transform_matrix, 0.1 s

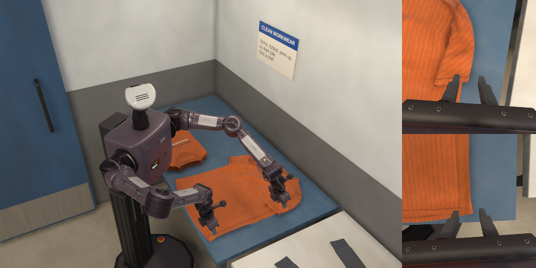R 423 -7 878, 11 18 -98, 85 -52 0, 37. L 659 310 886, 16 26 -95, 87 -49 1, 34. Base. Camera 942 -976 2237, -41 70 -58, 87 50 -1
right matrix: 0.511 0.852 0.109 0.423 0.834 -0.523 0.176 -0.007 0.207 0.001 -0.978 0.878; gripper: 0.037
left matrix: 0.462 0.873 0.156 0.659 0.832 -0.487 0.264 0.310 0.306 0.008 -0.952 0.886; gripper: 0.034
base: 0.000 0.000 0.000

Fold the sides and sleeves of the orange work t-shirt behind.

right matrix: 0.511 0.853 0.109 0.424 0.834 -0.522 0.176 -0.007 0.207 0.001 -0.978 0.865
left matrix: 0.462 0.872 0.158 0.661 0.832 -0.489 0.264 0.309 0.308 0.009 -0.951 0.872; gripper: 0.031
